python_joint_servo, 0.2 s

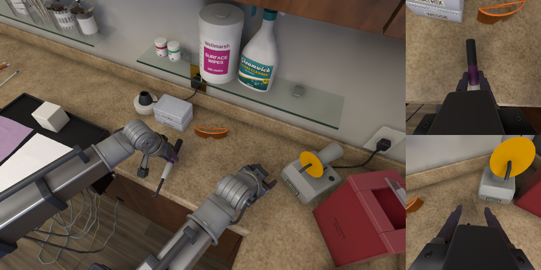R joints 15 57 71 -4 -43 14, 726 -362 115, 69 -24 -68, -41 -91 -10, 54. L joints -21 91 92 -2 -70 34, 677 -58 54, 34 -8 -94, 19 -97 15, 23. Torso joints 638. Camera 356 -332 747, 53 26 -81, 44 -90 1
right.servo_j([0.259, 0.057, 0.071, -0.074, -0.749, 0.240])
right.gripper.move(0.054)
left.servo_j([-0.363, 0.091, 0.092, -0.043, -1.217, 0.586])
left.gripper.move(0.023)
torso.move(0.638)

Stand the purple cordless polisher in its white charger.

left.servo_j([-0.277, 0.084, 0.086, 0.115, -1.195, 0.751])
left.gripper.move(0.000)
